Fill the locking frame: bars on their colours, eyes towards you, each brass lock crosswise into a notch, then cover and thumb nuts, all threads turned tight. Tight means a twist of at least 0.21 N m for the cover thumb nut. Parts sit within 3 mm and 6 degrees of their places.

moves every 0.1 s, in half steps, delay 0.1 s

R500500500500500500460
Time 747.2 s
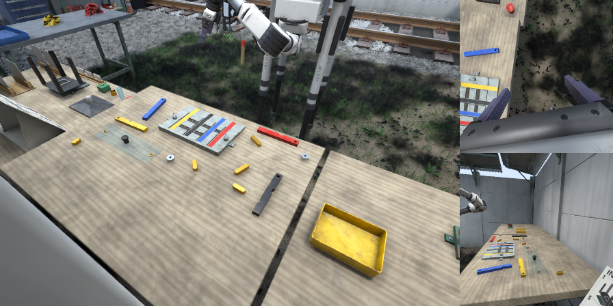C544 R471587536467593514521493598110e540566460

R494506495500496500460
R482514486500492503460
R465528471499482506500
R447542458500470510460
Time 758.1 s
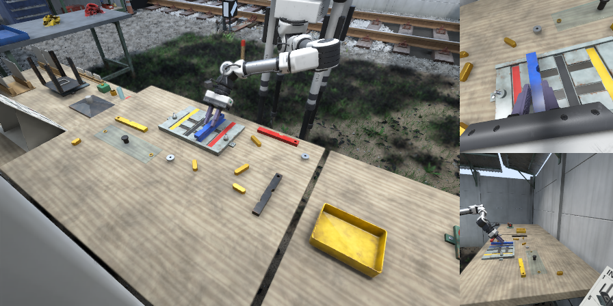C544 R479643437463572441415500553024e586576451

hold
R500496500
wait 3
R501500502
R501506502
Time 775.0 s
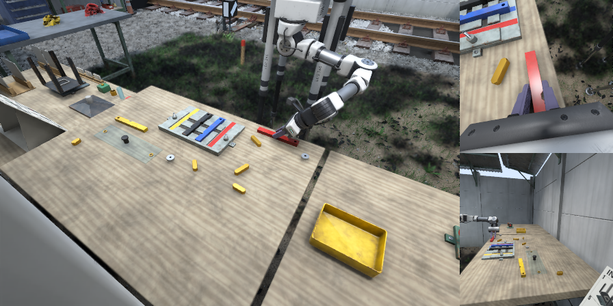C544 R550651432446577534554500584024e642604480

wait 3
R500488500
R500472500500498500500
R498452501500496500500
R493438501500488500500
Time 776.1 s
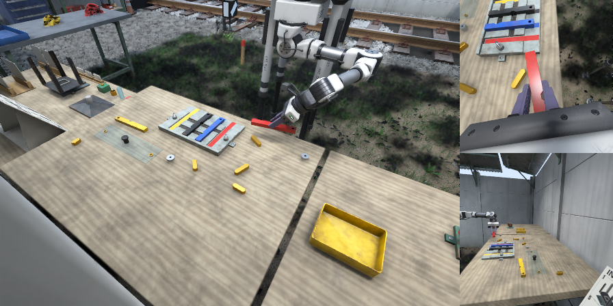C544 R539635432439577515524500597024e644592482

R411488496501436502500
R412496495500436500500
R421496496500440500500e455396474
R428496498501446502500e434388470
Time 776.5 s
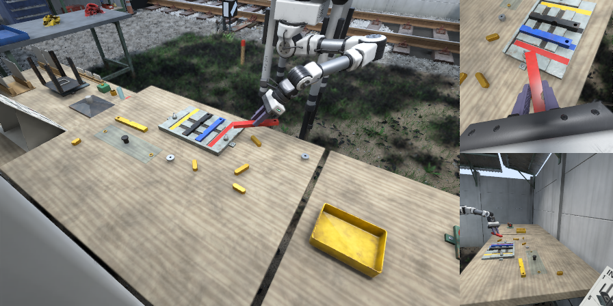C544 R521634431438578487479499598024e637574478

R432496497501450502500e425402469
R433500499501452502500e429454461
R430498498500452500500e437510448
R425504495498448501500e424534435
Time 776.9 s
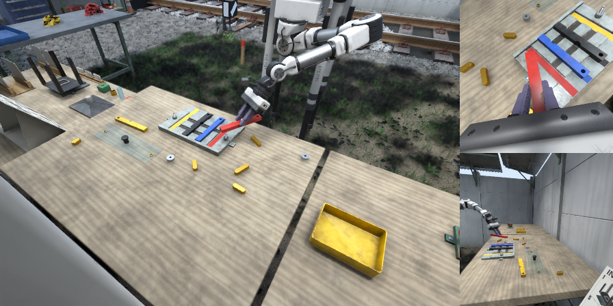C544 R507634430446578467447498585024e623563470

R418510495498444504500
R425520495498448504500
R442532497498456501500
R468534497498470501500
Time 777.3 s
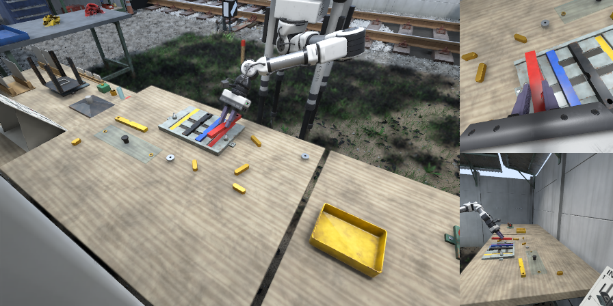C544 R492639430460577450420497560024e603570457

R487526500498484501500
R500514500500494500500
R500502500500498500500
R500498500
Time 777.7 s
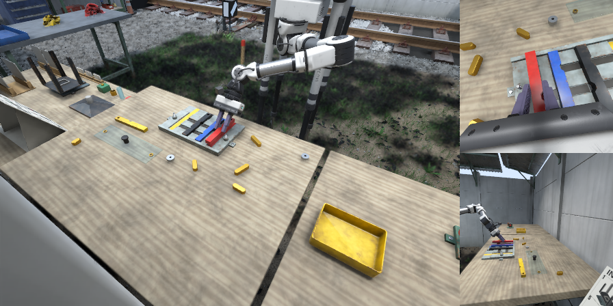C544 R490643429464576447416497554024e599573455

hold
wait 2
R501498502
R501502502
R501506502
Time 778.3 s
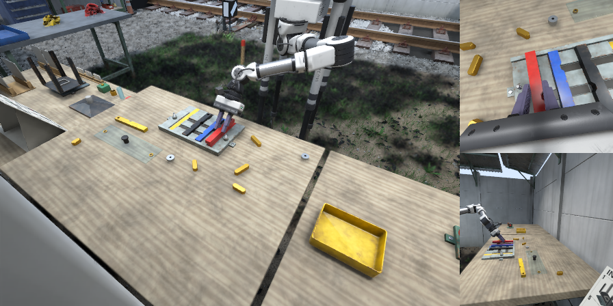C544 R491644429464576447416497554024e599574455

R500510500
R500510500498500501500
R501508502
R501508502
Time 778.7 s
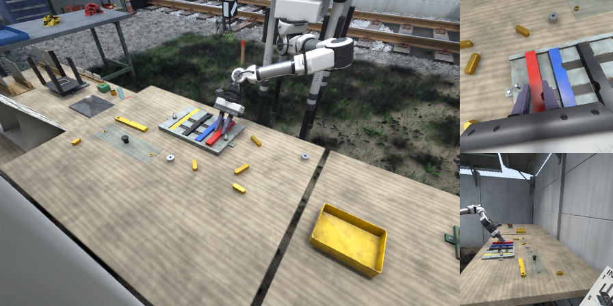C544 R490646429463576446416497554024e599576454

R501508502
R500508503e494498499
R501504502
R500502500
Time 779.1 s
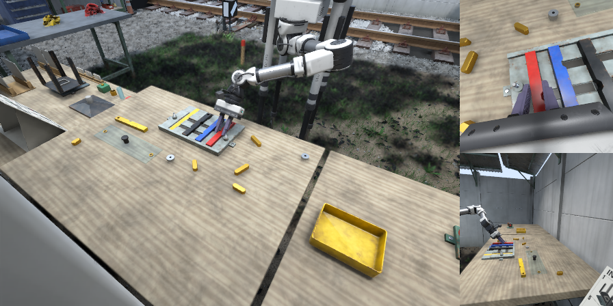C544 R490648430463576446416497554024e598576454

hold
hold
R500502500500500500510
R500500500500500500507
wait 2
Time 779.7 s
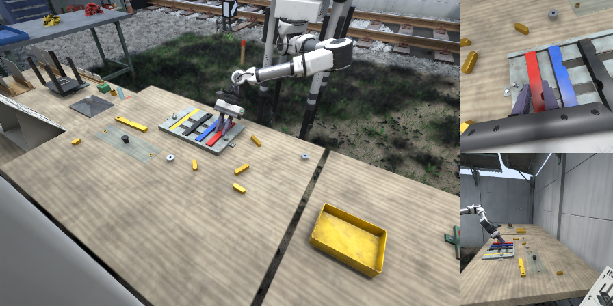C544 R490648430463576446416498554031e598576454

hold
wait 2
R500488500
R500474500
R502454499
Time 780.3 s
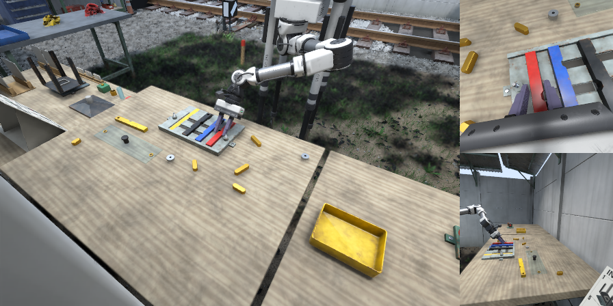C544 R490646430463576446416497554031e599574454

R500442500
R500448500
R500464500
R499482498
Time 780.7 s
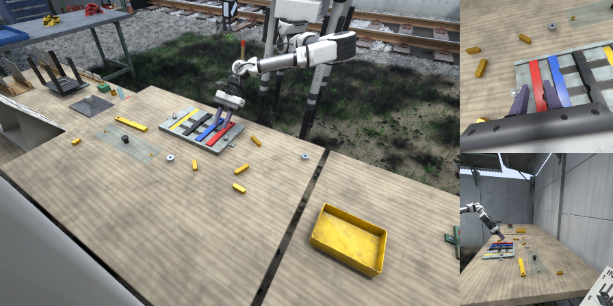C544 R491636430463576446416497554031e600569456

hold
R500500500
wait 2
B500499500
B500496500
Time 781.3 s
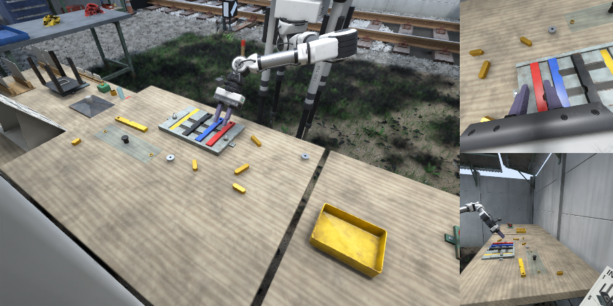C544 R491635429463576446416497554031e600568457

B501492500
B501489500
B501486500
B501484500
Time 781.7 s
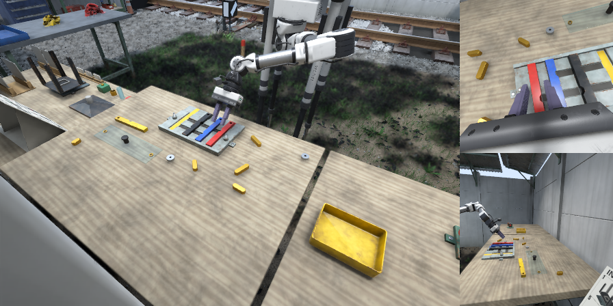C544 R487635431463576446416497554031e596568458

B501481500
B502478500
B502474500
B502472500
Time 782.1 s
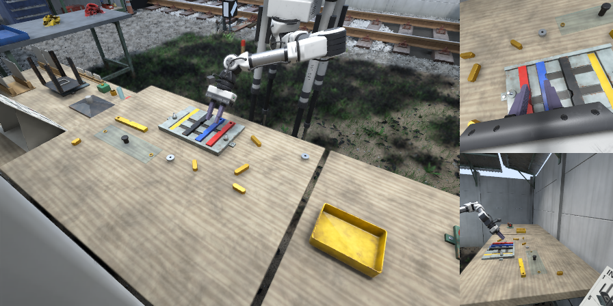C544 R480635435463576446416497554031e588568462

B502470500
B502468500
B502465500
B503463501
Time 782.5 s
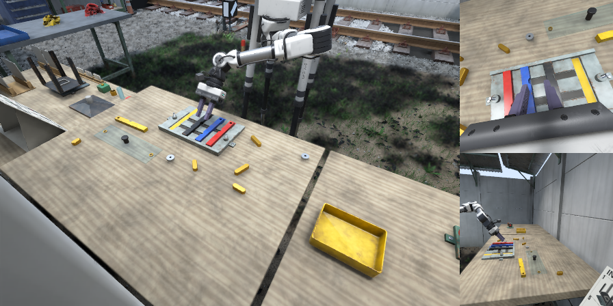C544 R469635441463576446416497554031e576568469

B503461501
B503460500
B503458500
B503456500
